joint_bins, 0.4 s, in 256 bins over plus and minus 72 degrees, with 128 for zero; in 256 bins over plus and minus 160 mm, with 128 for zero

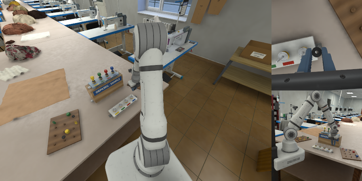R joints 20 28 117 12 25 -41, 541 -155 106, 21 1 -98, 18 -98 2, 20. Torso joints 488. Base. Camera -5 113 730, 61 -32 -73, -46 -89 0

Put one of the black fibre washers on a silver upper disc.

127 125 142 167 117 81 21 128 128 128 128
